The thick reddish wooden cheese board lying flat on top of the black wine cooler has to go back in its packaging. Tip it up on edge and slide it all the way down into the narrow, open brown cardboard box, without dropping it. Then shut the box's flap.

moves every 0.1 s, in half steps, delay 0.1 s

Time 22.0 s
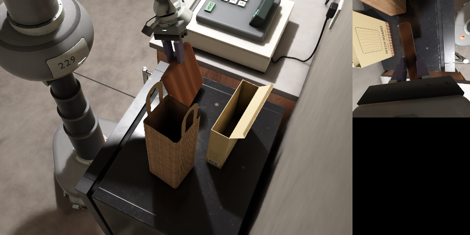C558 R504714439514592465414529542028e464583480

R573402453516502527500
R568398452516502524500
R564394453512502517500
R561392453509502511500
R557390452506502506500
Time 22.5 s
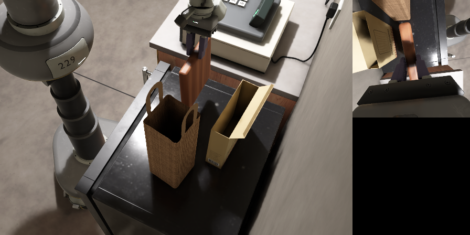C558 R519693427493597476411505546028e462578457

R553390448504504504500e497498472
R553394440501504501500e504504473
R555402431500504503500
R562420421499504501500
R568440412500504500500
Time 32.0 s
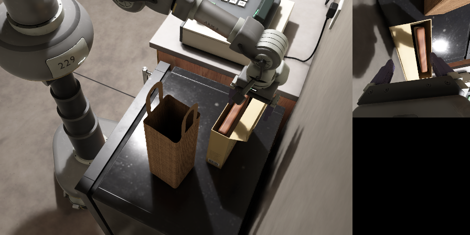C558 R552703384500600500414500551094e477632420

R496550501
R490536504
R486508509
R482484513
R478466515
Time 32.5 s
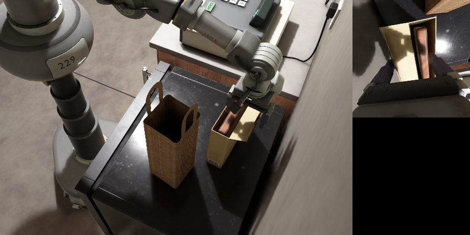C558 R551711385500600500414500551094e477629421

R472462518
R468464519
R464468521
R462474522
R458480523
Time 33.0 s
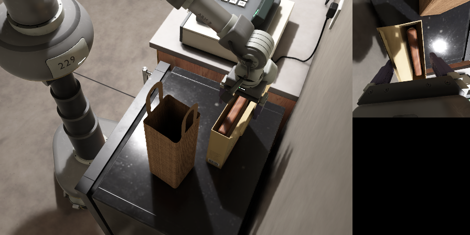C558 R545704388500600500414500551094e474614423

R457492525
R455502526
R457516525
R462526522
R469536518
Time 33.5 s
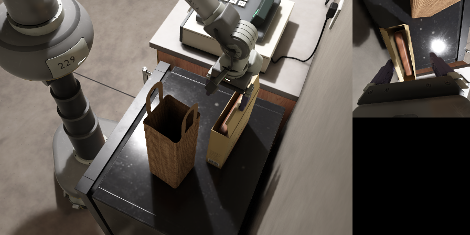C558 R535704394500600500414500551094e470600425

R479540513
R487538507
R493532504
hold
R499508501
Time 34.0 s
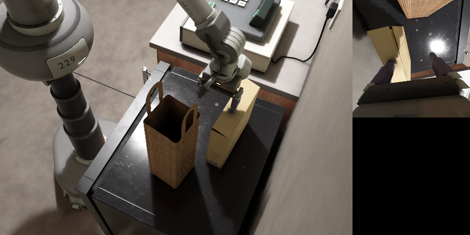C558 R531712396500600500414500551094e471602425

hold
hold
hold
R500484500
R500466500e495480511
R501434499
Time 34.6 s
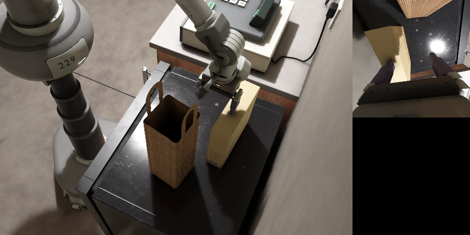C558 R531712396500600500414500551094e471602425

R504408496
R511390494
R515388490
R515408493
R511436494
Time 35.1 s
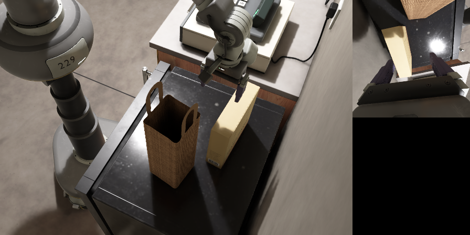C558 R533691395500600500414500551094e466591428

R506466497
R503486497
hold
hold
hold
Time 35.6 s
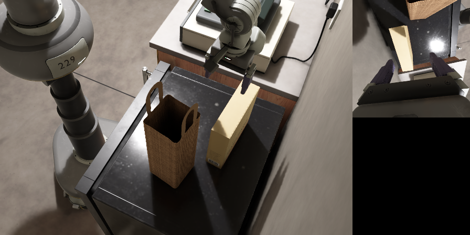C558 R535685394500600500414500551094e465591428

hold
hold
hold
hold
hold
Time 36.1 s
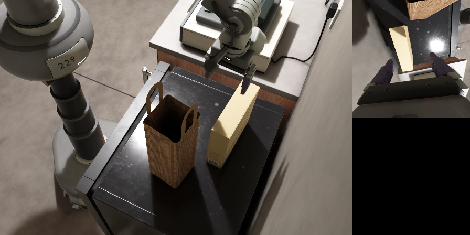C558 R535685394500600500414500551094e465591428

hold
hold
hold
hold
hold
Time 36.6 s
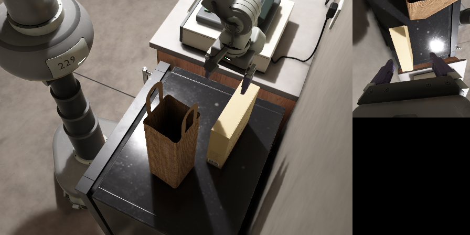C558 R535685394500600500414500551094e465591428

done
